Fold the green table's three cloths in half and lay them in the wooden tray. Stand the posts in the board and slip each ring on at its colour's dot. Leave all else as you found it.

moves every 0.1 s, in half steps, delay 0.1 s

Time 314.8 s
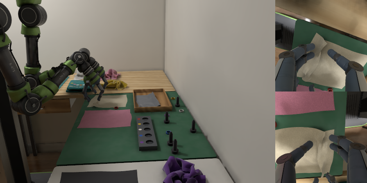C519 R434617559501600500400501499038t500472645i512527647m488527647e372596494 L436617595500600500596500528029t500524646i512478647m488478647e341597587

R496520499 L498518500500500500500
R498522498 L498522498
R498522498 L498522498
R500520500 L498520498
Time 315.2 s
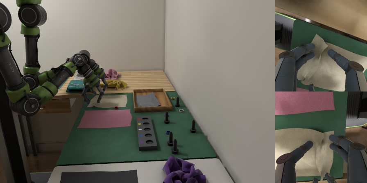C519 R434621559500600500400500499038t500472645i512527647m488527647e371596493 L436620595500600500596500528029t500524646i512478647m488478647e339597587

R498518500 L498516498
R498512498 L498512498
R498508498
hold
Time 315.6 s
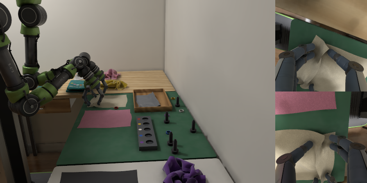C519 R434624559500600500400500499038t500472645i512527647m488527647e371596492 L436624595499600500596501528029t500524646i512478647m488478647e338596587

Ri500501500 L500502498
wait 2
Rt500505500i500495500m500495500 Lt500495500i500505500m500505500
hold
Li500505500m500505500
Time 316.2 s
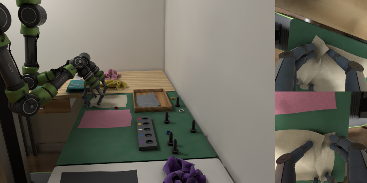C519 R434624559500600500400500499036t500473645i512526647m488526647e371596492 L436624595500600500596500528026t500523646i512479647m488479647e338596587

Rt500505500i500495500m500495500 Lt500494500i500505500m500505500
Rt500505500i500494500m500495500 Lt500499500i500505500m500505500
Rt500505500m500495500 L496502499i500505500m500505500
Rt500506500i500499500m500495500 Li500505500m500505500
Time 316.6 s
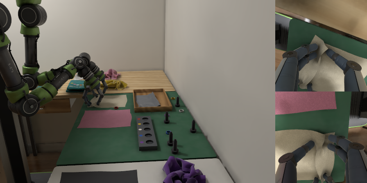C519 R434624559500600500400500499028t500478646i512524647m488520647e371596492 L436624595500600500596500528019t500521646i512485647m488485647e338596587

Rt500505500m500495500 Li500505500m500505500
Rt500505500m500495500 Li500505500m500505500
Rt500506500m500495500 Li500505500m500505500
R500504498t500506500m500495500 Li500505500m500506500
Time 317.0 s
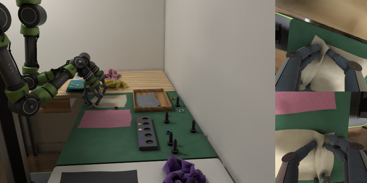C519 R434624559500600500400500499021t500482646i512525647m488516647e371596492 L436624595500600500596500528015t500521646i512490647m488490647e338596587

Rt500506500m500495500 Li500505500m500506500
Rt500507499i500498499m500495500 Li500505500m500506500
Rt500502499m500495500 Li500506500m500506500
Rm500494500 Lt500495499i500503499m500504498
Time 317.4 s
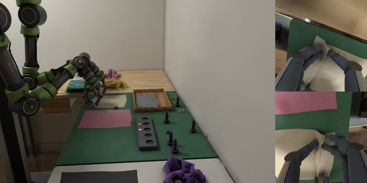C519 R434624559500600500400500499013t500487646i512524647m488509647e371596492 L436624595500600500596500528009t500521646i512496647m488495648e338596587

Rm500494500 Lt500489497i500506497m500508496
Rm500494499 Lt500485494i500509495m500511494
Rt500504499i500498500m500497499
Rt500509497i500494499m500494497 Lt500490496
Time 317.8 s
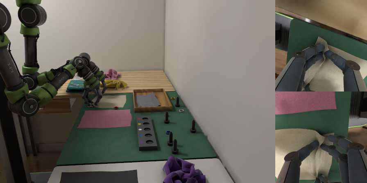C519 R434624559500600500400500499011t500487646i512523646m488506647e370597492 L436624595500600500596500528000t500515644i512500646m488499645e338596587

Rt500513494i500490497m500490495
Rt500512495
Ri500493498m500491496
hold
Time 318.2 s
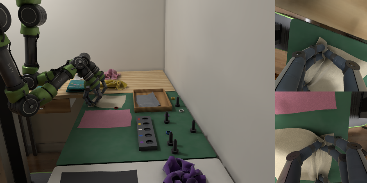C519 R434624559500600500400500499000t500493643i512515644m488505646e370597492 L436624595499600500596500528000t500514644i512500645m488500645e338596587

Rm500490496
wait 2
Rm500489496
R500500498 L500498500
R500498498 L500496500
R500496498i500498500 L500494500
R500492498t500509496 L498492500
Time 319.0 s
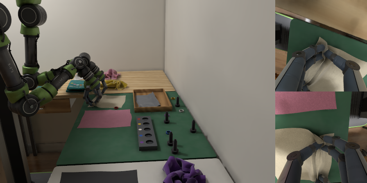C519 R434624559500600500400500499000t500494643i512513644m488505646e371597492 L436624595499600500596501528000t500514644i512500645m488500645e338596587

R500488498 L498490498
R498488498 L496488499
R498488498m500489495 L498488498
R498488498 L498488498
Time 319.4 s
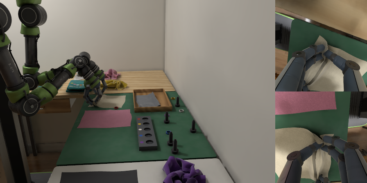C519 R434622559500600500400500499000t500494644i512512644m488505646e371596492 L436622595500600500596500528000t500514644i512500645m488500645e338596587

R500488498 L498488498
R500486498 L498488498
R500486498 L498486500500500498500
R502484500 L500484500
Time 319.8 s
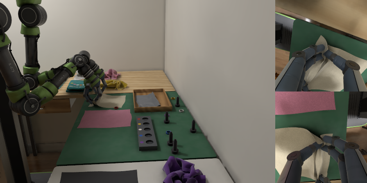C519 R434621559500600500400500499000t500494644i512512644m488505646e371596493 L436621595500600500596500528000t500514644i512500645m488500645e339597587

R504482499500500498500 L500482500
R506480499 L502480498
R506478497 L502478498
R506478497502500498500 L502478498502500498500
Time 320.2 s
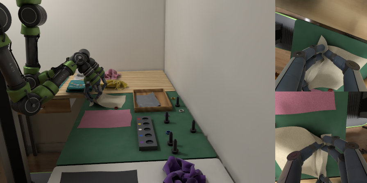C519 R435618559500600500400500499000t500494644i512512644m488505646e372596494 L436618595500600500596500528000t500514644i512500645m488500645e340597587

R504478497 L504478499m500508497
R504478497 L502478500
R506478497 L502478500500500498500
R506480497 L502480498
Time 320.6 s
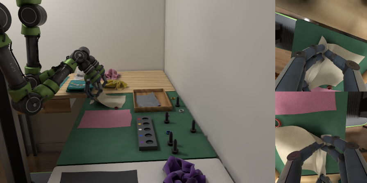C519 R436614559501600501400501499000t500494644i512512644m488505646e373596495 L437614595501600500596499528000t500514644i512500645m488500646e342597587

R504484497500500498500 L502482498
R502486498 L502486498
L500490500
R500494498 L500494500
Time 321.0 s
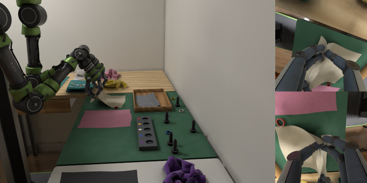C519 R437612559502600500400502499000t500494644i512512644m488505646e374595495 L437612595502600500596498528000t500514644i512500645m488500646e343597587

hold
hold
hold
R502496500 L500496498
R504492499 L504492499
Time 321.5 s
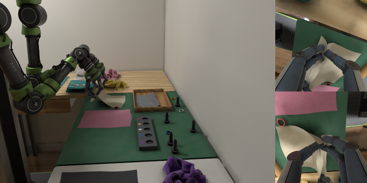C519 R437611559502600500400502499000t500494644i512512644m488505646e374595496 L437611595502600500596498528000t500514644i512500645m488500646e344597587

R510486498 L510486498500500498500
R516480500500500498500 L514480500
R524472498499500496500 L520472501499498496500
R530466499 L527464502501498496500
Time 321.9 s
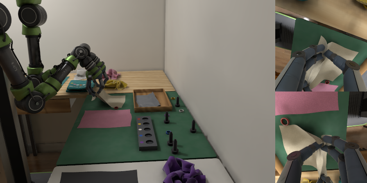C519 R439609559503600500400503499000t500494644i512512644m488505646e375595497 L439609595502600500596498528000t500514644i512500645m488500646e346598587

R534458499499500496500 L533458501501498496500
R538454500499500496500 L536454501501498496500
R540452500501500494500 L538452500501498496500
R542452500 L539452502499498494500
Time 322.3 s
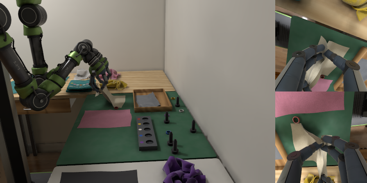C519 R445603559505600500400505499000t500494644i512512644m488505646e379593501 L445603595505600500595495529000t500514644i512500645m488500646e354598587

R542452500501500494500 L539450502499498494500
R542452500 L539450502
R542452500499500494500 L538450500501498496500
R542452498 L538452500501498496500
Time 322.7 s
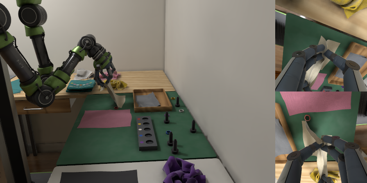C519 R452595559507600501400507498000t500494644i512512644m488505646e384591505 L451595596508600500595493530000t500514644i512500645m488500646e364598588

R542452498499500496500 L538452500501498496500
R542452498501500496500 L538454498
R542454496 L540454498499500496500
R540456496499500496500 L540456498
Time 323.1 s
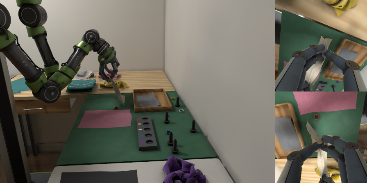C519 R460587560510600501400510498000t500494644i512512644m488505646e390588509 L458588596510600501595491531000t500514644i512500645m488500646e375596588

R540456496 L540454498
R540456494 L540456496
R540456494 L538458494502500498500
R537460492502500498500 L537460492
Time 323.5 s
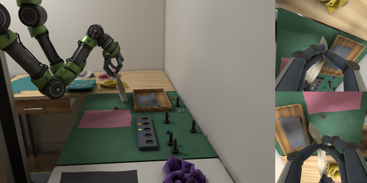C519 R467580559511599500401511498000t500494644i512512644m488505646e396584513 L465581595511599500595490531000t500514644i512500645m488500646e386593588

R535466489 L535464491
R532470485 L532468487500502498500
R530476481 L530476483
R527482478500500500500 L525482480500504500500
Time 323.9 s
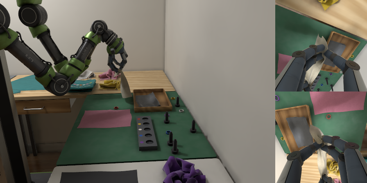C519 R473575558511599501401511498000t500494644i512512644m488505646e401580514 L471575594511599501595489530000t500514644i512500645m488500646e394590588

R522488474 L523486476500504502500
R520492471 L520490473500506502500
R518492471500500502500 L518492471500506502500
R516494473 L516496473502506500500
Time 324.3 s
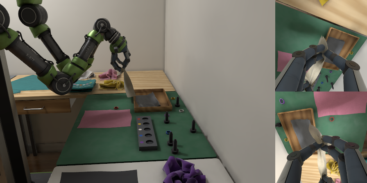C519 R477573554511599501401511498000t500494644i512512644m488505646e404579514 L475573590511599500596490528000t500514644i512500645m488500646e399588587

R514494476 L513496478
R511496480 L511496482500504500500
R508496485 L508496487
R504498489 L505498491
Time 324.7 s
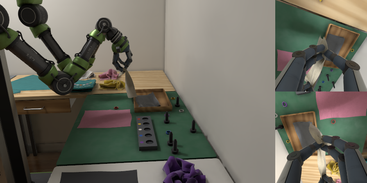C519 R479573550510599501401510498000t500494644i512512644m488505646e406579512 L478573587510599501596490525000t500514644i512500645m488500646e401586585

L501498494
hold
hold
hold
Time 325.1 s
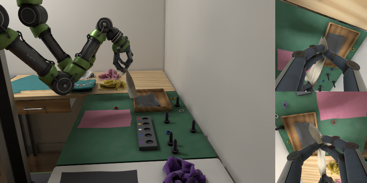C519 R480573550510599501401510498000t500494644i512512644m488505646e407579512 L478573586510599500596490525000t500514644i512500645m488500646e402586585

hold
hold
hold
hold
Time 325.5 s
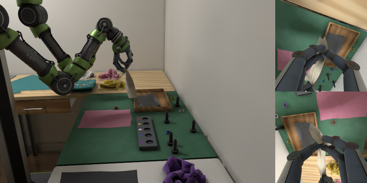C519 R480573550510599501401510498000t500494644i512512644m488505646e407579512 L478573586510599500596490525000t500514644i512500645m488500646e402586585

hold
hold
hold
hold
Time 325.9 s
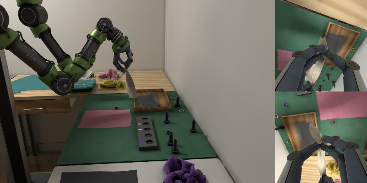C519 R480573550510599501401510498000t500494644i512512644m488505646e407579512 L478573586510599500596490525000t500514644i512500645m488500646e402586585

hold
R496500499 L496500499
R496504499498500502500 L496502499500500502500
R491510497499500504500 L492504499501500504500
R490514498499500506500 L490508500501500506500
R487520496501500506500 L488512498501500506500
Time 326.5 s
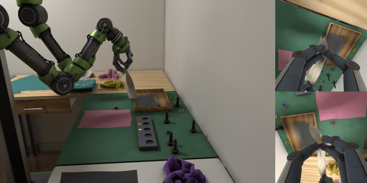C519 R479574550509600500400509498000t500494644i512512644m488505646e407579512 L478573586509600500597491525000t500514644i512500645m488500646e402586585

R485522496501502508500 L486514498499500508500
R483526496499502508500 L484514498499500508500
R483526496499500508500 L484514498499500508500
R486526498499500508500 L486514498501500508500
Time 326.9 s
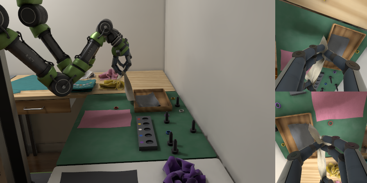C519 R477578549505600500400505499000t500494644i512512644m488505646e406580511 L476576586504600500597496525000t500514644i512500645m488500646e401587585

R488522498 L488512498501500506500
R490516498499500506500 L490510500501500506500
R491510497t500509496 L492506499
hold
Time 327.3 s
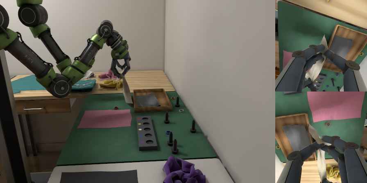C519 R475581549501600500400501499000t500494644i512512644m488505646e404581510 L474578586501600500597499524000t500514644i512500645m488500646e400587585

hold
R498500498
hold
hold
hold
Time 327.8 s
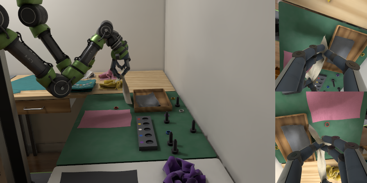C519 R475582549500600500400500498000t500494644i512512644m488505646e404581510 L474578586500600500597500524000t500514644i512500645m488500646e400587585

R500500498
R502502498 L500500500
R504506497 L504500499
R508510499 L508502499
R510512498 L512500500
R514514498 L514502500
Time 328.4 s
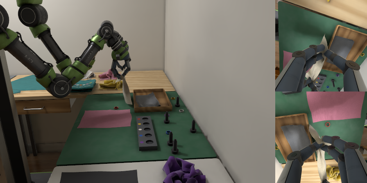C519 R476583549500600500400500498000t500494644i512512644m488505646e404581509 L475579586500600500597500524000t500514644i512500645m488500646e400587585

R518512497 L518502501
R524512498 L522502501
R528508500502500498500 L529502502500500498500
R532506499t500509496i500498500 L533502501
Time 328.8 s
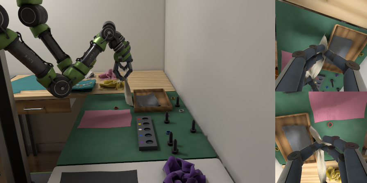C519 R479585549500600500400500498000t500494644i512512644m488505646e405581509 L477579586500600500597500524000t500514644i512500645m488500646e401586585

R534504499 L535502503
R536504499500500498500 L535502503500500498500
R536504501i500499499m500488495 L537502503499500496500
R538504500499500496500 L537504503
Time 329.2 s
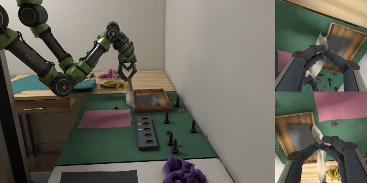C519 R485586550501600500400501498000t500494644i512511644m488505646e408579510 L484580586501600500597499524000t500514644i512500645m488500646e405584585

R538504498 L537504503
R538506498 L537504503
R536506499 L536504501501500496500
R534508499501500496500 L535506501
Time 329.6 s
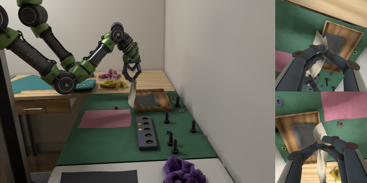C519 R492587550502600500400502498000t500494644i512511644m488505647e411576510 L490581586502600500597498524000t500514644i512500645m488500646e408582585

R532510499 L533510501
R532514499 L533514503
R532516499 L533516503499498496500
R534518499500502498500 L533518501
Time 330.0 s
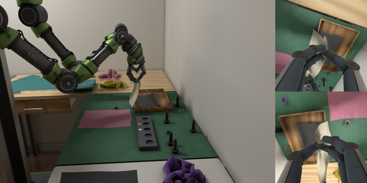C519 R497589550503600500400503498000t500494644i512511644m488505647e413575510 L495583586503600500597497524000t500514644i512500645m488500646e409581585

R532518499 L531518501
R532518499499500496500 L531518501502500498500
R532518499 L531516501
R532516497 L533516501
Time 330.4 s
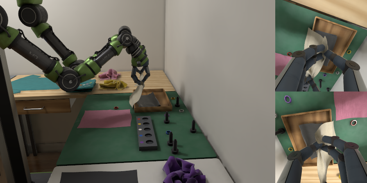C519 R503592551504600500400504499000t500494644i512511644m488505647e415573510 L501586587504600500597496525000t500514644i512500645m488500646e411580585

R534514499 L535514501500500498500
R534514499 L535514503
R534514499 L535512503
R534512499 L535512503
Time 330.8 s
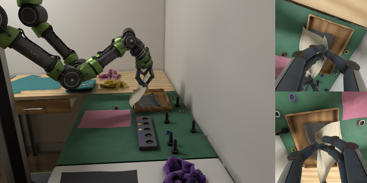C519 R508595551505600500400505498000t500494644i512511644m488505647e418571510 L507589587504600500597496524000t500514644i512500645m488500646e413579585

R534512499 L535512501
R534512499 L535512501
R534512499 L535510501
R534512499 L535512501
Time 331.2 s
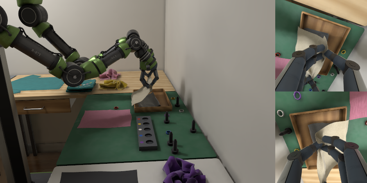C519 R514597551505600500400505498000t500494644i512511644m488505647e421568511 L513591587504600500597496524000t500514644i512500645m488500646e416576585

R534512499 L533512501
R534512499 L533512503
R534514499 L533514503
R534514497 L533514501
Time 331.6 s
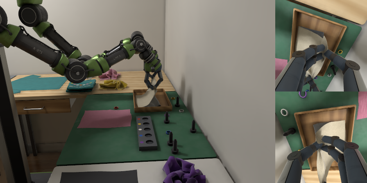C519 R521600552505600500400505498000t500494644i512511644m488505647e426563512 L519594588504600500597496524000t500514644i512500645m488500646e420573586

R532512497 L531512501
R528510498 L527510502
R520508497 L520506501
R514504498 L512504500
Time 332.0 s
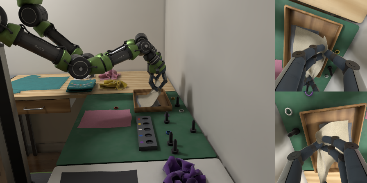C519 R526602552505600500400505498000t500494644i512511644m488505647e429559512 L524596588504600500597496524000t500514644i512500645m488500646e422570586

L506502501
hold
hold
hold
